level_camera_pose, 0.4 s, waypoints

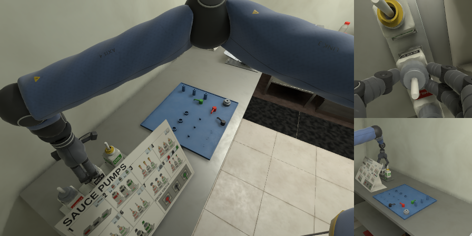R -327 591 283, 1 100 1, 60 0 -80, 38, tips 0 -31 176, 15 30 178, -15 30 178. Base. Camera 729, 0 74 67, 100 -1 0
R418648321501600501560500420038t500500500i500500500m500500500 B500500500

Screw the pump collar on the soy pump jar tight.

R419648321501600500480501402024t500512497i500491498m500493498
